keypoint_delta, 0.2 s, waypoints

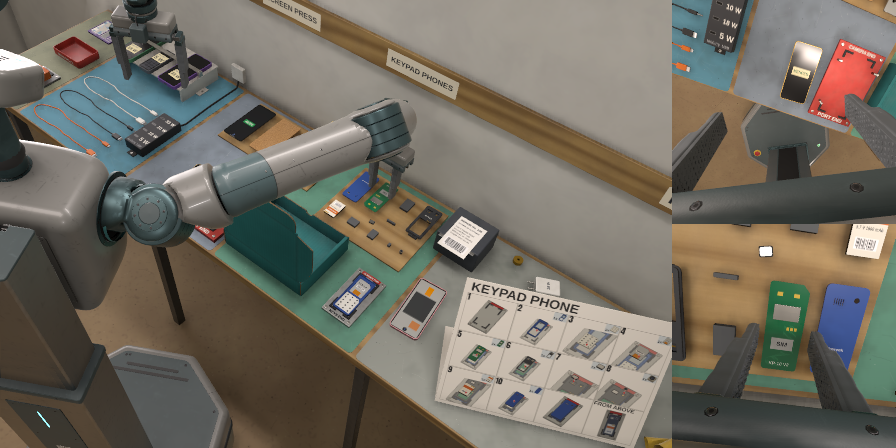R 185 1226 1131, 0 100 0, -78 0 63, 53. L -378 931 1187, 0 100 0, 99 0 -16, 128. Base. Camera 1279, 4 77 63, 100 -5 0

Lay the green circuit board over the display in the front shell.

R500518499501500500501500501 L500500500500500499500500499 B501500500
